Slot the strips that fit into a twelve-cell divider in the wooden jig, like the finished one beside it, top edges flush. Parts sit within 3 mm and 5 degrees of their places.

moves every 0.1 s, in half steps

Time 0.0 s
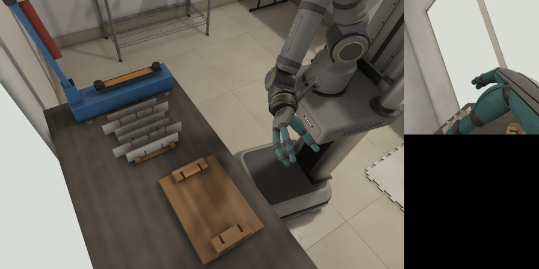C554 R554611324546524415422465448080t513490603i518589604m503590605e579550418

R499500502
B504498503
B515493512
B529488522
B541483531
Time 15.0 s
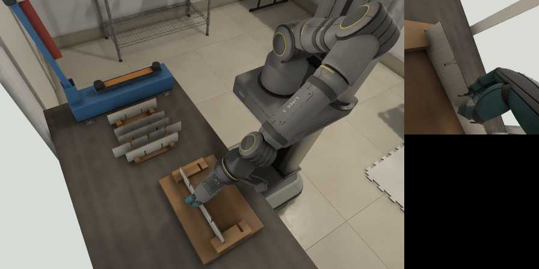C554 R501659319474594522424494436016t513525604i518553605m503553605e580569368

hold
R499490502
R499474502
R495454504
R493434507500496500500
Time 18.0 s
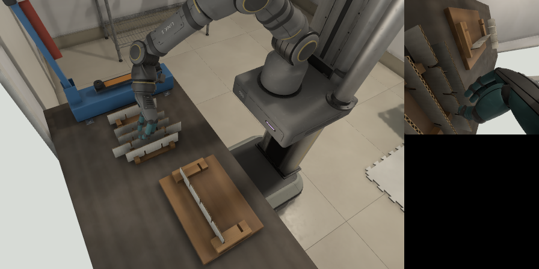C554 R460654367460589477550500414017t513525604i518554605m503554605e526563398

hold
hold
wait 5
R500508500
R502520501
R500530500
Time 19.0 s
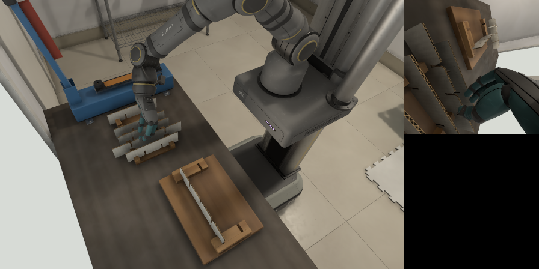C554 R460656367460588477550500414017t513525604i518554605m503554605e525564398

R500534500
R500534500
R500528500
R500520500
hold
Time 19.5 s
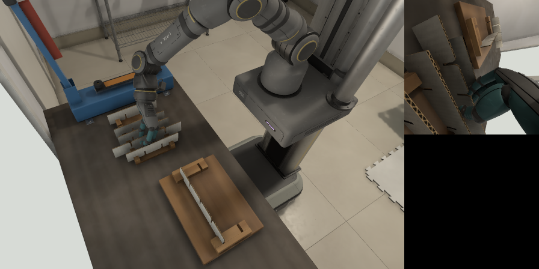C554 R460661367460588477550500414016t513525604i518554605m503553605e522567398

hold
Rt499502500i500498500m500498500
Rt499505500i500496500m500496500
Ri500496500m500496500
Rt500504500i500495500m500496500
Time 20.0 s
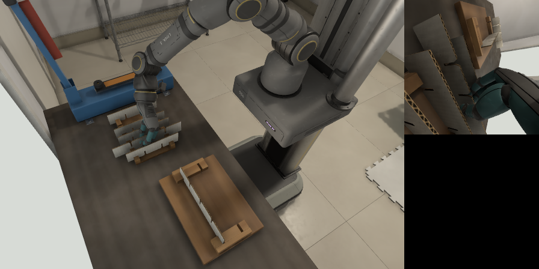C554 R460662367460588477550500414008t512529604i518550605m503549605e522567398

Rt500504500i500495500m500495500
Rt500504500i500495500
Rt500504500i500495500m500495500
Rt500502500i500496500m500498500
R500496500t500502499i500499499m500500499
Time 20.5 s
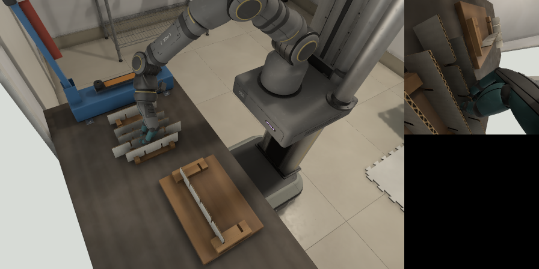C554 R460662367460588477550500414001t512531605i518545606m503545606e522567397

R499486502
R499470502i500501499
R500446500
R500428500
R500422500
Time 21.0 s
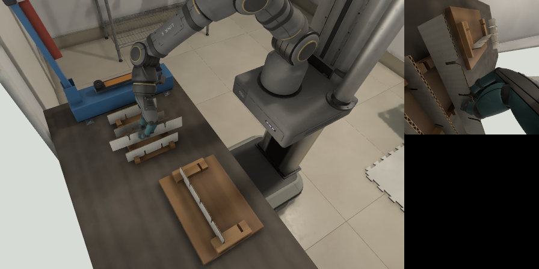C554 R460653367460588477550500414001t512532604i518546605m503546605e525564398

R499428502
R500450500
hold
hold
hold
R499498502
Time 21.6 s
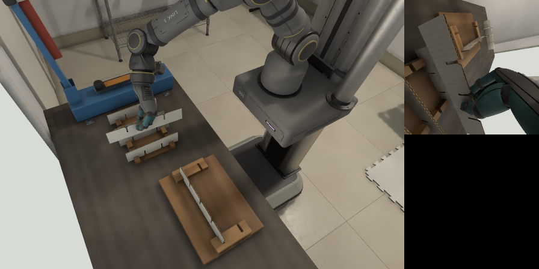C554 R460645367460588477550500414001t512532604i518546605m503546605e529560400

hold
R504498498500504500500
R514498490500512500500
R527498477498522499500
R540496466499532497500
R550494459499540497500
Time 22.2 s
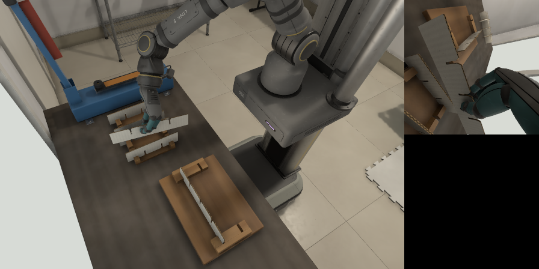C554 R465644363458589482538500408001t512532604i518546605m503546605e534556400

R556494456501544498500
R559494456502546497500
R559496456501546496500
R556494456501548496500
R556496456499548497500
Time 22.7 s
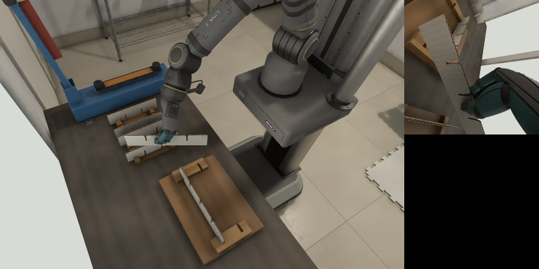C554 R477643354456590497505500400001t512532604i518547605m503546605e547549402

R557494454501546498500
R557494454501546498500
R552494458501544498500
R548498465499540497500
R542500470502534497500
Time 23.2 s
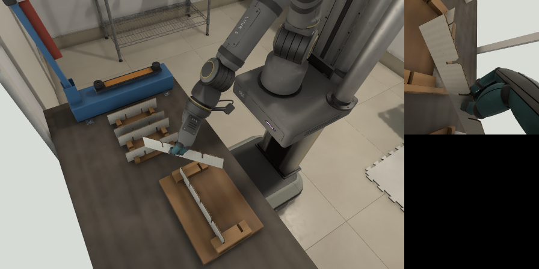C554 R488643345458590511474500404001t512532604i518547605m503546605e556546403

R542500470502532497500
R542498466502536497500
R546494461499538497500
R549490456498542499500e582522447
R553490454500544500500
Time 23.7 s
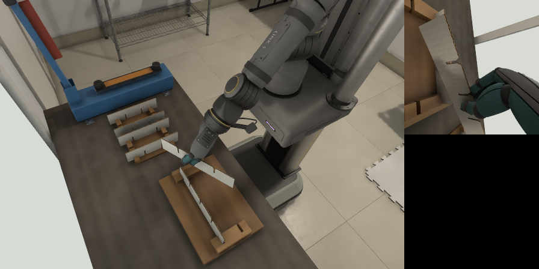C554 R497642339466591522448502414001t512532604i518547605m503546605e568548394

R554490452500546500500
R556492453501546498500
R556494453499546497500t501501500i499498500
R554502457499544497500
R546528464501538498500
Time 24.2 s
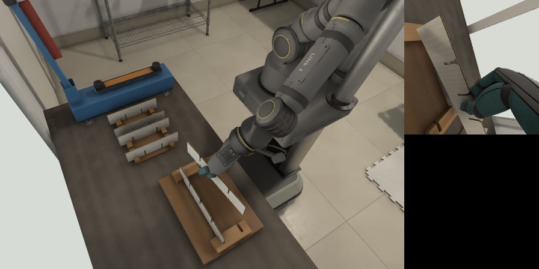C554 R508641330475592532425503433001t513532604i517546605m503546605e581554385

R535554473501530498500
R520562485
R507554493t500502499
R500534500
hold
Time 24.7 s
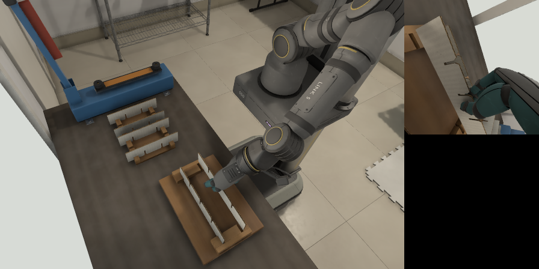C554 R513652326480591535417503444001t513532604i517546605m503546605e585562376

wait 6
R496498502
hold
hold
Rt499501500m500499500
hold
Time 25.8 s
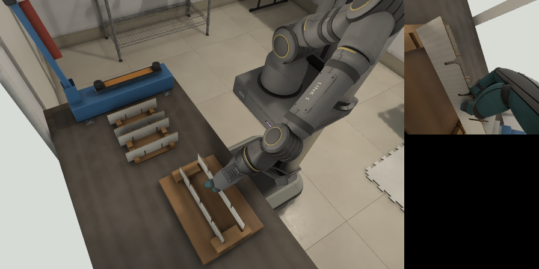C554 R513652326480591535417503444001t512532604i517546605m503545605e585563376

hold
R499500502496500502500
R501500503493500503500
R501500503491500503500
R501502503489500505500
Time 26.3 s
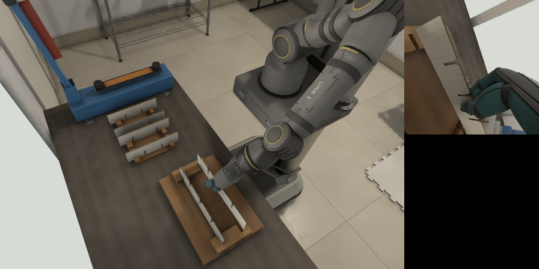C554 R513652327478592532417500444001t512532604i517546605m503545605e586563376

R499504504491500503500
R499506504492498504500
R498512503
R497518505
R497522505
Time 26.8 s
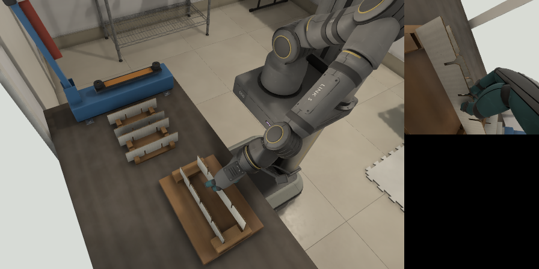C554 R513655327476593528418496443001t512532604i517546605m503545605e589564376

R497522505502500501500
R498520503503500502500
R498518499507500504500
R499516497507500504500
R499514497509502504500
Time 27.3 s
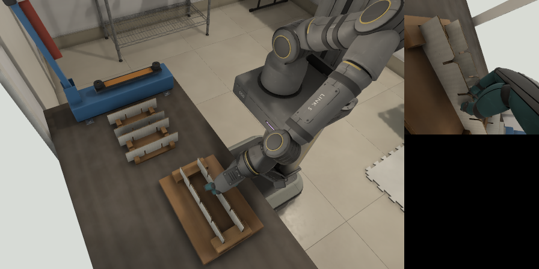C554 R513658327474592530418496443001t512532604i517546605m503545605e591568373

hold
R500504500
hold
hold
hold
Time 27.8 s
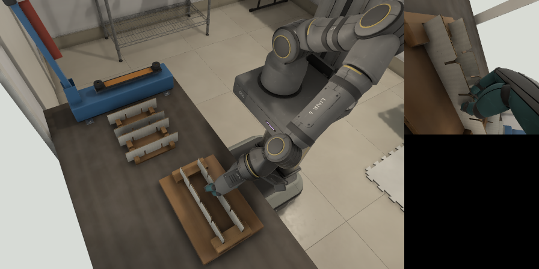C554 R513659327473590533417497444001t512532604i517546605m503545605e591569372

hold
Rt500501500i500499500
Rt500499500i500501500m500501500
Rt500498500i500502500m500502500
R497500501t500498500i500503500m500503500
Rt500497500i500504500m500504500
Rt501494500i500507500m500507500
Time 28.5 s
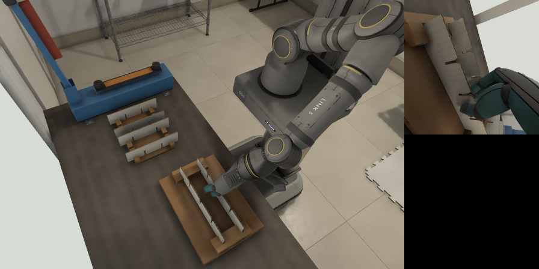C554 R513659327473590533417497444008t511529604i517549605m503549605e591570371

Rt501495500
hold
hold
R499496502
R499480502
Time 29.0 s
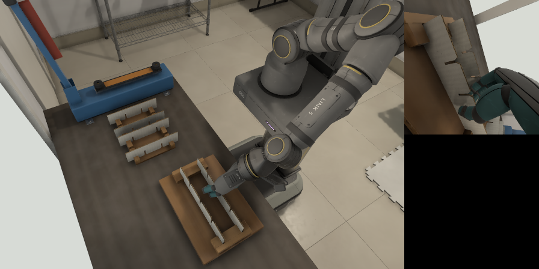C554 R513659327473590533417497444017t512525604i517554605m503554605e591569372

R498462503
R493440507500496500500
R483428518500490500500
R463442537501476498500
R442466560499464497500
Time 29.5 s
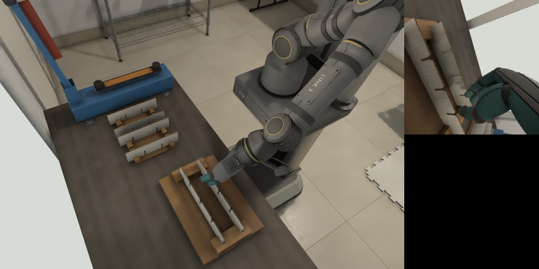C554 R511648329472590532421497439017t512525604i517554605m503554605e589561378

R430488575501456496500
R425498582501452496500
R425502582501450496500
R424504584501450496500
R424502584499450497500
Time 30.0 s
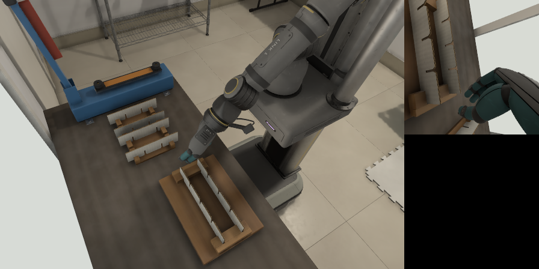C554 R495647345465591522446499416017t512525604i517554605m503554605e574551388

R422498583499450497500
R422496583498450499500e411488549
R422496583499450497500
R424500584501450496500
R424504586502452494500
